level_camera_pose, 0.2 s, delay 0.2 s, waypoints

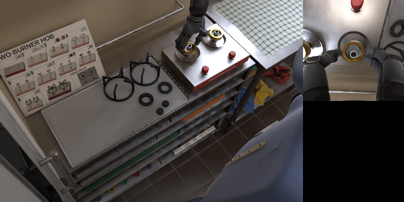R 233 1103 1007, 0 100 0, -83 0 -56, 69, tips 0 -47 177, 15 45 178, -15 45 178. Base. Camera 1229, 4 85 53, 100 -4 0
R558776502500600500417500444069t500500500i500500500m500500500 B500500500

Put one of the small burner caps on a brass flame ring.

R558774502500600500418500443073t500498500i500502500m500502500
